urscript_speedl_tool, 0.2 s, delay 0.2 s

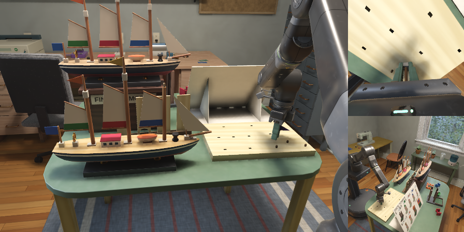R 400 474 808, 0 100 0, 60 0 80, 14. Base. Camera 524, 1 44 90, 100 -2 0

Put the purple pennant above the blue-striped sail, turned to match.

speedl(in_tool([0.058, -0.080, -0.168, 0.01, -0.03, 0.62]), a=5)
rq_move(255)
set_base([0.000, 0.000, 0.00])
